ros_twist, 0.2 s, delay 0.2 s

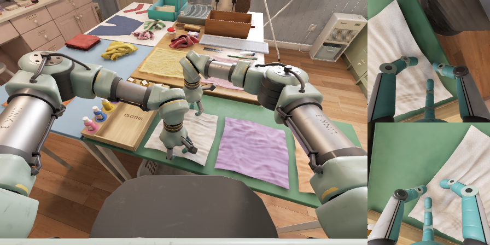R 603 -34 16, 7 -2 -100, -95 29 -7, 32, tips 0 -13 147, 32 16 146, -21 11 147. L 384 35 16, -7 2 -100, -95 30 7, 43, tips 0 18 146, 32 -15 146, -33 -15 145. Base. Head 0 52. Camera 101 1 553, 62 0 -79, 0 -100 0

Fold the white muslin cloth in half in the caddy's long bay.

right_twist: {linear: {x: -0.007, y: 0.004, z: 0.000}, angular: {x: 0.00, y: 0.00, z: 0.00}}
right_gripper: {position: 0.023}
right_thumb: {thumb_x: 0.000, thumb_y: 0.015, thumb_z: 0.000}
right_index: {index_x: 0.000, index_y: 0.000, index_z: 0.000}
right_middle: {middle_x: 0.010, middle_y: -0.003, middle_z: 0.001}
left_twist: {linear: {x: 0.002, y: -0.001, z: 0.000}, angular: {x: 0.00, y: 0.00, z: 0.00}}
left_gripper: {position: 0.042}
left_thumb: {thumb_x: 0.000, thumb_y: -0.012, thumb_z: 0.000}
left_index: {index_x: 0.000, index_y: 0.000, index_z: 0.000}
left_middle: {middle_x: 0.000, middle_y: 0.000, middle_z: 0.000}
cmd_vel: {linear: {x: 0.000, y: 0.000}, angular: {z: 0.00}}
head: {pan: 0.00, tilt: 0.00}
